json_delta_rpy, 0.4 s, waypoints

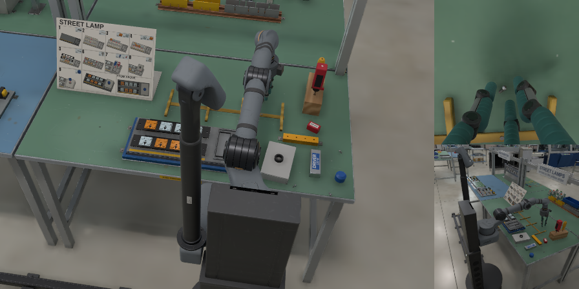R 748 -10 36, 8 -8 -99, 69 -72 12, 30. Base. Camera -782 36 1453, 65 6 -76, 14 -99 3

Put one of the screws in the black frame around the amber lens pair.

{"arm": {"position": {"x": 2.2, "y": -4.3, "z": -5.9}, "grip": 0.15}, "base": {"forward": 0.0, "left": 0.1, "turn_left": 0.0}}
